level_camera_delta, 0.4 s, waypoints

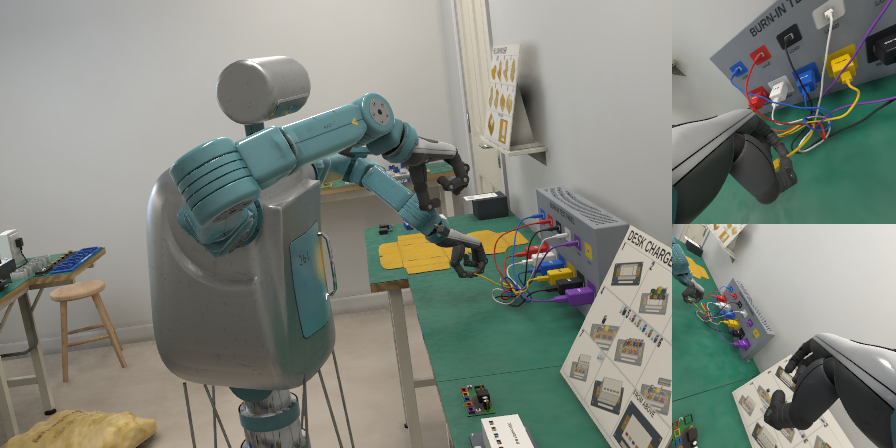R 152 252 1287, 22 97 13, 82 -26 50, 18, tips 17 24 106, 17 70 108, 7 43 74. L 257 556 1853, 11 99 -12, -85 4 -52, 0, tips 17 -37 106, 19 -51 108, 6 -45 63. Base. Camera 1424, -3 20 98, 99 15 0

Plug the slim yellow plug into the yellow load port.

R500500500500500500501t500500500i500501500m500500500 L511468464503555495501t502490495i502509494m500500500 B500500500
